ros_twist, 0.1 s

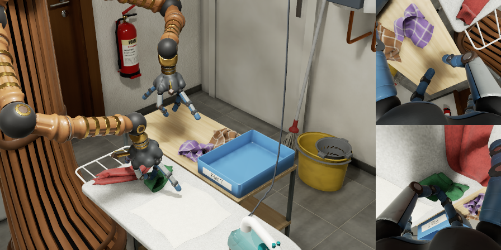R 588 -49 920, 1 27 -96, 17 95 27, 0, tips 0 -8 175, 133 0 167, 0 6 174, -133 0 167. L 496 242 1037, 0 0 -100, -15 -99 0, 34, tips 0 27 179, 146 0 157, 0 -27 179, -146 0 158. Base. Camera 1538 -1377 2124, -44 74 -52, 87 50 -2

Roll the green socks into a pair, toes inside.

right_twist: {linear: {x: 0.003, y: 0.005, z: 0.002}, angular: {x: -0.73, y: 0.16, z: 0.04}}
right_gripper: {position: 0.000}
right_thumb: {thumb_x: 0.000, thumb_y: -0.010, thumb_z: 0.002}
right_index: {index_x: -0.026, index_y: 0.000, index_z: 0.019}
right_middle: {middle_x: 0.000, middle_y: 0.011, middle_z: 0.011}
right_ring: {ring_x: 0.025, ring_y: 0.000, ring_z: 0.018}
left_twist: {linear: {x: 0.000, y: 0.000, z: 0.000}, angular: {x: 0.00, y: 0.00, z: 0.00}}
left_gripper: {position: 0.034}
left_thumb: {thumb_x: 0.000, thumb_y: 0.000, thumb_z: 0.000}
left_index: {index_x: 0.000, index_y: 0.000, index_z: 0.000}
left_middle: {middle_x: 0.000, middle_y: 0.000, middle_z: 0.000}
left_ring: {ring_x: 0.000, ring_y: 0.000, ring_z: 0.000}
cmd_vel: {linear: {x: 0.000, y: 0.000}, angular: {z: 0.00}}
